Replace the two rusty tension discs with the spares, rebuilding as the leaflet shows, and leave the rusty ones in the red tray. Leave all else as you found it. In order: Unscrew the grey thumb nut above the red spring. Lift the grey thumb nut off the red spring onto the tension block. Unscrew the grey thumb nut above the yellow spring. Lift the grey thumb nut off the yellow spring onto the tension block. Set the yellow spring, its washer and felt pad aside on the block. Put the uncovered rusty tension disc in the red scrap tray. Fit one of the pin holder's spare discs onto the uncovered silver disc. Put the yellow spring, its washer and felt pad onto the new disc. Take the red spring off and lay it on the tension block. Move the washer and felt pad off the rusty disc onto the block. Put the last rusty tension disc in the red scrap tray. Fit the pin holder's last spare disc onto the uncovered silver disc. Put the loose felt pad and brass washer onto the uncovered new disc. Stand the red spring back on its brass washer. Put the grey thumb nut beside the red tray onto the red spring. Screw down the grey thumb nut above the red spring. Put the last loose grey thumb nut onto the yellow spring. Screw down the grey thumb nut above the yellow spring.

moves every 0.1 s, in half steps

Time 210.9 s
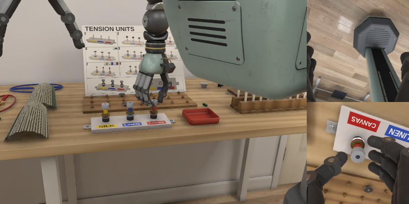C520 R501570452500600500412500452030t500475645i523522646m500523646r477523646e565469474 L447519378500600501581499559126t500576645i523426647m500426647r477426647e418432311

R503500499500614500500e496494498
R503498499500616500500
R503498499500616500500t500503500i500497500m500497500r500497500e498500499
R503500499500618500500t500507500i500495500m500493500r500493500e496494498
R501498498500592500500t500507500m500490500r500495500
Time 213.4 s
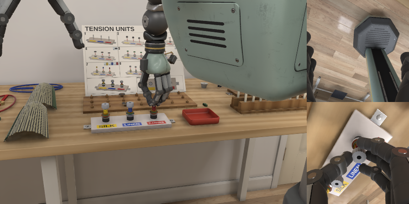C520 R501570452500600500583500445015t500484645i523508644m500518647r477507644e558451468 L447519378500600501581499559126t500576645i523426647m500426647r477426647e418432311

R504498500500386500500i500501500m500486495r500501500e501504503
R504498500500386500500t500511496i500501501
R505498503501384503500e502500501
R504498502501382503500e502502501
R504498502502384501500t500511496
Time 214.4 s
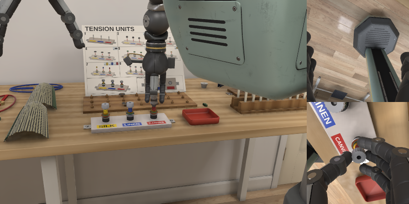C520 R502569451500600500495500600016t500484645i523509645m500517647r477508644e558450468 L447519378500600501581499559126t500576645i523426647m500426647r477426647e418432311

R501498503502408501500
R499498502502458501500
hold
Rt500511496i500499500
hold
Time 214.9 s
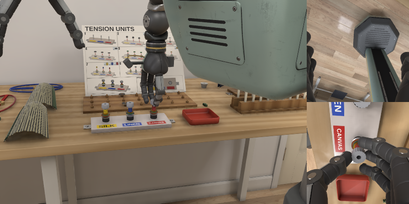C520 R502569452500600500466500594016t500484645i523509645m500517647r477508644e556448466 L447519378500600501581499559126t500576645i523426647m500426647r477426647e418432311

R499488502
R499474502
R502468501500514500500
R506478496500534500500t500508497i500501500m500487496r500501501
R507490494500558500500t500504499i500503501m500488497r500503502
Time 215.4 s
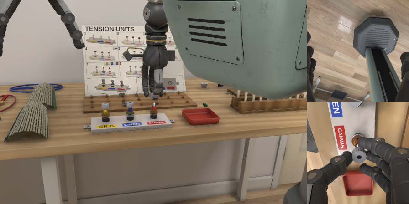C520 R502564451500600500483500599016t500484645i523509645m500518648r477509645e559445466 L447519378500600501581499559126t500576645i523426647m500426647r477426647e418432311

R511496496500584500500t500503499i500504501m500489496
R511498494500598500500t500504499i500502501m500488496
R512500492500602500500t500506498r500501500e513518510
R513500495500608500500
R512498492498608499500t500508497i500499499r500499499
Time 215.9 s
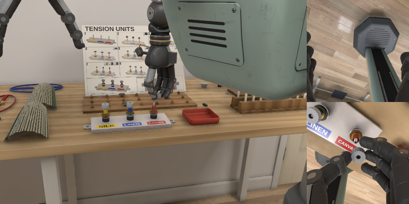C520 R505564450500600500570500571016t500483645i523512646m500517647r477511646e563450469 L447519378500600501581499559126t500576645i523426647m500426647r477426647e418432311

R512498492498606499500t500509497
R513500495500608500500m500488496e511520510
R513500495500608500500t500510497i500499500r500499500e510516507
R512498492500608500500t500510496m500487495
R512498492501606498500i500499500
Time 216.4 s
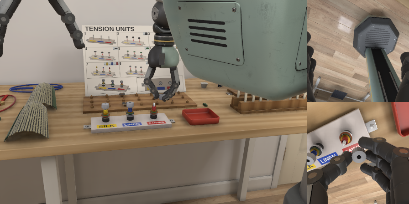C520 R507564449500600500597500477016t500484645i523510645m500518648r477510645e567455472 L447519378500600501581499559126t500576645i523426647m500426647r477426647e418432311

R512498492500606500500t500509497m500488496
R512500492498606499500t500507497e510518507
R511500494498606499500m500488496e507512503
R511504494500594500500t500507498
R509510495500576500500m500487495
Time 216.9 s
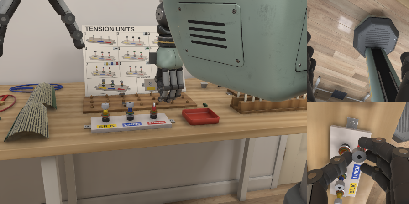C520 R510565447499600500539500408016t500484645i523510645m500518648r477509645e571460474 L447519378500600501581499559126t500576645i523426647m500426647r477426647e418432311

R506520496500552500500
R504532500500524500500
R503530499t500506498i500501501m500490497r500501500
R503514499t500503499i500503501m500492498r500503501
R503502499500500500500
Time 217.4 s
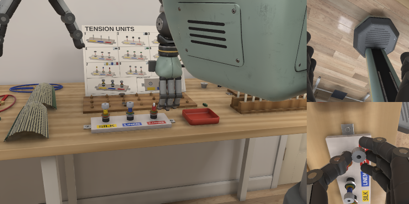C520 R511571447500600500523500403017t500483646i523511646m500518648r477511646e570466475 L447519378500600501581499559126t500576645i523426647m500426647r477426647e418432311

hold
hold
R499514497m500491497
R498528499
R498534499
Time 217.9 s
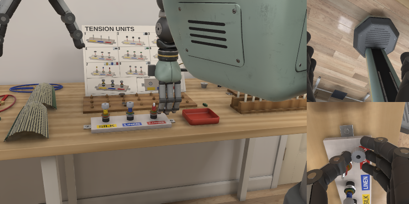C520 R510575447500600500523500403017t500482646i523513646m500517648r477512646e569468475 L447519378500600501581499559126t500576645i523426647m500426647r477426647e418432311

R501532498t500503499m500493498
R504526497t500501500m500498500
R503520499t500499500m500501500
R501510498i500501500r500501500
Rt500499500i500502500m500501500r500502500
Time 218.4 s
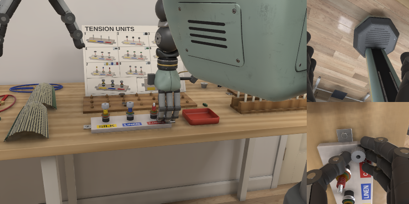C520 R510580447500600500523500403019t500481646i523513646m500518648r477513646e568472475 L447519378500600501581499559126t500576645i523426647m500426647r477426647e418432311

Rt500499500i500502500m500501500r500502500
Rt500497500i500504500m500504500r500504500
Rt500493499i500507500m500507499r500508500
Rt500490499i500510501m500510499r500510501
Rt500492499m500505499
Rt500497499m500501499r500505500
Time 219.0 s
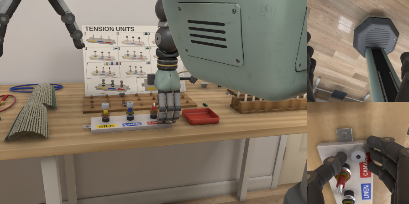C520 R510581447500600500523500403036t500473645i523523647m500527647r477522647e567472475 L447519378500600501581499559126t500576645i523426647m500426647r477426647e418432311

R503496499
R503476499t500501500m500499500
R500454500e504464497
R498432499500506500500e506454496
R490422498500514500500e504458495
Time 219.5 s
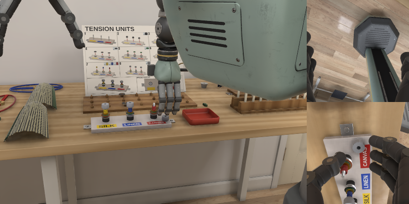C520 R510572447500600500521500402035t500473645i523525647m500526647r477525646e569466475 L447519378500600501581499559126t500576645i523426647m500426647r477426647e418432311

R464444497500538500500e479478493
R438476495501564498500e445496485
R415492493499588497500e419500475
R400498491498604499500e410498467
R395498489500612500500e410510465
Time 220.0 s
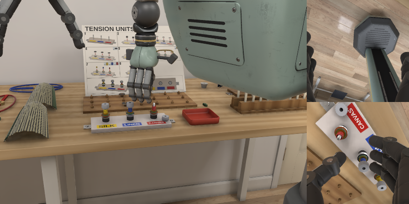C520 R491564446500600500457500410034t500473645i523525647m500526647r477525646e554462470 L447519378500600501581499559126t500576645i523426647m500426647r477426647e418432311

R397498489500612500500e408506455
R407498492500600500500e421508457
R421498494502586501500e434518461
R445498494501564503500e453514469
R466498497501540503500e471498478
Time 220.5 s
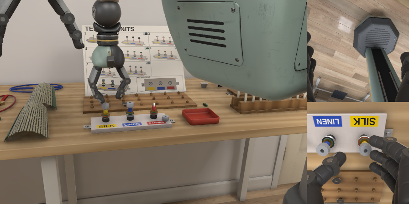C520 R467564443500600500403500475034t500473645i523525647m500526647r477525646e534465459 L447519378500600501581499559126t500576645i523426647m500426647r477426647e418432311

R485498500499520502500e483494485
hold
hold
R503498499502500501500
hold
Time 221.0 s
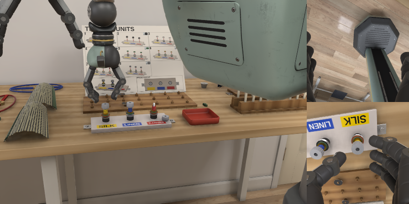C520 R465564443500600500401500485034t500473645i523525647m500526647r477525646e532464457 L447519378500600501581499559126t500576645i523426647m500426647r477426647e418432311

hold
R504514502
R504528502
R504532502
R502524501t500501500i500498500m500498500r500499500
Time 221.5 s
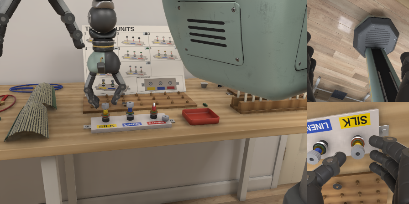C520 R465569444500600500401500484034t500473645i523525647m500526647r477525646e532467457 L447519378500600501581499559126t500576645i523426647m500426647r477426647e418432311

R503514499500498500500t500505500i500494500m500495500r500495500
Rt500508500i500491500m500492500r500492500
Rt500511500i500495500m500490500r500490500
R503498499500502500500t500505500i500494500m500495500r500496500
Rt500505500i500495500m500495500r500495500
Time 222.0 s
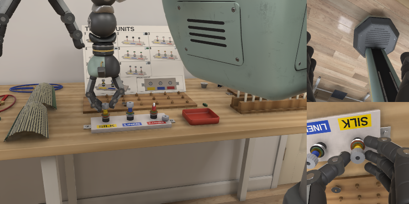C520 R465571444500600500401500484018t500481645i523517647m500517647r477516646e531469457 L447519378500600501581499559126t500576645i523426647m500426647r477426647e418432311

Rt500503499i500498499m500498499r500499500
Rt500509496i500497498m500495498r500497499
Rt500515493i500495497m500492496r500495497
R503498499499492502500i500495498m500491497r500494498
R501498498499452502500t500514495i500495499m500490497
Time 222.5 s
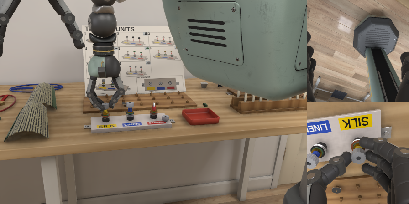C520 R465571444500600500402500482016t500484644i523510644m500518646r477511644e531469457 L447519378500600501581499559126t500576645i523426647m500426647r477426647e418432311

R501496498500408500500t500513495m500489497e489472486
R499496497500388500500m500488496
R499498497499382502500t500513495i500498500m500487496r500498500
R502498496499384502500e489466482
R504498497501384503500m500487496
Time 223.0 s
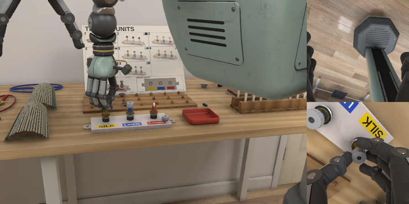C520 R465571444500600500461500408016t500485644i523507644m500518647r477508644e529460453 L447519378500600501581499559126t500576645i523426647m500426647r477426647e418432311

R504498495502384501500m500486496
R504498495500386500500t500513495e484468473
R504498495500388500500
R505498498500386500500e491482482
R507498499500388500500t500512496e493494490
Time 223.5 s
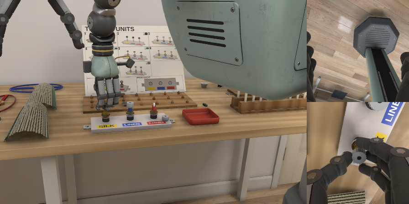C520 R464571444500600500563500423016t500484644i523506644m500518647r477507644e526452448 L447519378500600501581499559126t500576645i523426647m500426647r477426647e418432311

R507498499500390500500t500511496i500501500m500487496r500501500e497498496
R506498501500390500500m500488496e498502499
R506500501500392500500t500509496i500502500r500502500e500502500
R505498503501390503500i500502501e499506502
R505498503501392503500m500489496e500500500
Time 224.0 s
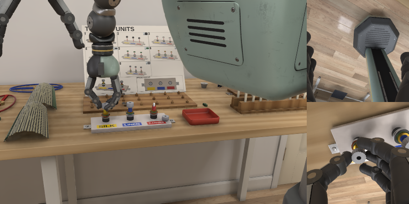C520 R464571443500600500599500515016t500484645i523508644m500518647r477509644e526452447 L447519378500600501581499559126t500576645i523426647m500426647r477426647e418432311

R505500503502388501500t500511496i500500501m500488496e497500496
R505498504502390501500t500512495i500498499r500499500e496504498
R505498504500390500500t500513495m500487496r500498500e501504503
R503498504499390502500e500508504
R503498504499388502500t500507497m500493498r500499500e497500496
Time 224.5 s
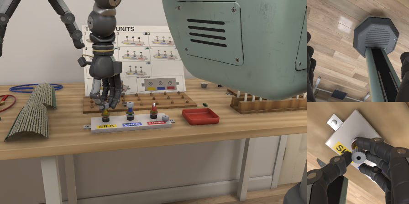C520 R465571443500600500536500593016t500484645i523507644m500518647r477508644e526452447 L447519378500600501581499559126t500576645i523426647m500426647r477426647e418432311

R503498504501386503500t500501500i500501501m500499500r500501500
R501498503502408501500t500499500i500502501m500501500r500502500
R501498503500454500500r500503500
R501500503500510500500t500499499i500502500e506518516
R502500501500568500500i500502500m500501499r500503500e518544542
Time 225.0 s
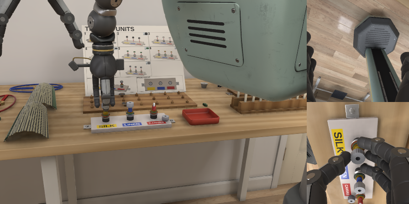C520 R464570443500600500479500598020t500481645i523509645m500519647r477510644e525450445 L447519378500600501581499559126t500576645i523426647m500426647r477426647e418432311

R504498502500604500500t500496499i500505500m500505499r500505500e519556544
R504498502500618500500t500493500i500512501m500506500r500510501
R502498501500618500500t500492500i500512502m500504500r500510502
R501498498500616500500t500495500m500501500r500508502
R501498498501616498500t500499500
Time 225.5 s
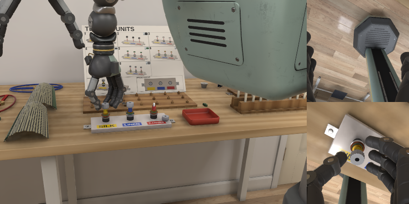C520 R465570444500600500576500565032t500474645i523521646m500524647r477520646e530462455 L447519378500600501581499559126t500576645i523426647m500426647r477426647e418432311

R503498499501616498500t500501500i500502500
R504500500500618500500t500502500e505526509
R503500499500616500500i500501500r500501500
R503498499500612500500
R503498499500612500500
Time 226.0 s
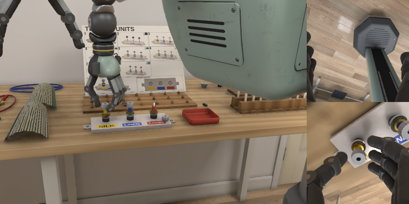C520 R465571444500600500593500462030t500475645i523522646m500524647r477522646e532470458 L447519378500600501581499559126t500576645i523426647m500426647r477426647e418432311

R503498499498614499500e501522503
R503498499498616499500e498504499
R502498501501612498500
R503498499501612498500e494498495
R503500499500610500500e498496499
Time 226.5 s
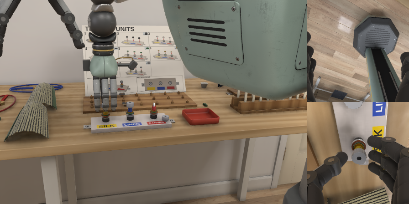C520 R465571444500600500511500401030t500475645i523523646m500524647r477523646e532473458 L447519378500600501581499559126t500576645i523426647m500426647r477426647e418432311

R503498499500612500500e500494500
R503498499498614499500e498504499
R503496499500614500500e498502499
R503498499500612500500e498500499
R503500499500612500500e498502499
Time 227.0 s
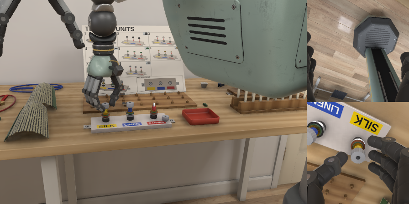C520 R465570444500600500418500443030t500475645i523523646m500524647r477523646e532472458 L447519378500600501581499559126t500576645i523426647m500426647r477426647e418431311

R503500499500612500500e500500500
R503498499498612499500e500502500
R503496499498610499500m500499500e498500499
R502498501500612500500t500504500i500496500m500495500r500496500
R503500499500614500500t500507500i500495500m500492500r500493500e502524505
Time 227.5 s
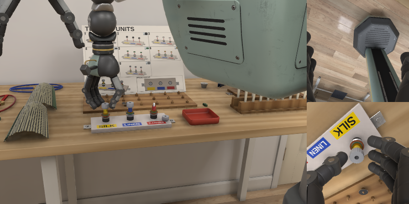C520 R464570444500600500411500545028t500476645i523522646m500522647r477522646e532474458 L447519378500600501581499559126t500576645i523426647m500426647r477426647e418431311

R504500500500580500500m500495500r500496500
R504498502500534500500i500495500m500494500r500495500
R503498499500508500500t500499500i500495500m500495500r500495500
Rt500501500i500498500m500499500r500498500
R503498499500498500500t500507497i500499499m500497498r500499499
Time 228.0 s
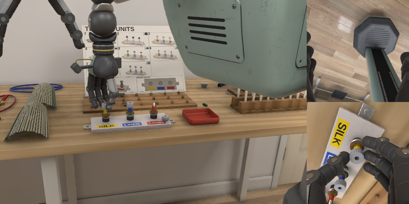C520 R465570444500600500433500574019t500479645i523515646m500516647r477515646e533476459 L447519378500600501581499559126t500576645i523426647m500426647r477426647e418431311

R503498499500464500500t500514495i500496498m500494497r500497498e493474492
R503500499500416500500t500517494i500494498m500492497r500495498e490456489
R502498501501390503500t500515494
R502496501501386503500m500489497r500496499
R499498502500386500500i500498499m500488496
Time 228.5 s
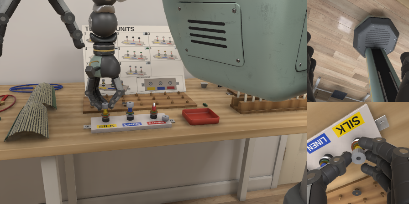C520 R465571443500600500401500511016t500484644i523510644m500517647r477510644e532468457 L447519378500600501581499559126t500576645i523426647m500426647r477426647e418432311

R499498502500380500500t500513495m500487496
R500496500499382502500
R501498498499382502500r500499500e490468484
R501498498502382501500i500499500
R501498498502382501500
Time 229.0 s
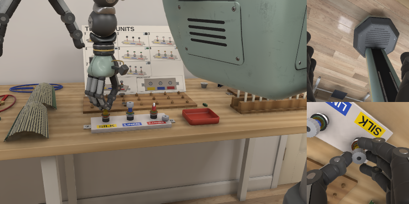C520 R465571444500600500447500415015t500484644i523508644m500518647r477508644e529460453 L447519378500600501581499559126t500576645i523426647m500426647r477426647e418432311

R501498498500382500500e485470475
R504498497499384502500
R504498497499384502500t500513495m500485495r500499500e487466472
R504498497500388500500
R505498498502388501500e491484482
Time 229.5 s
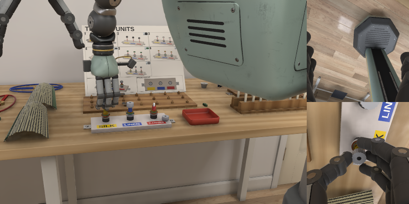C520 R464570444500600500552500415015t500484644i523508644m500518647r477508644e526450446 L447519378500600501581499559126t500576645i523426647m500426647r477426647e418432311

R505498498501388503500e496502498
R504498500499386502500e499504502
R504498500500388500500e498504499
R504498500502390501500e499506502
R506498501502390501500e501504503
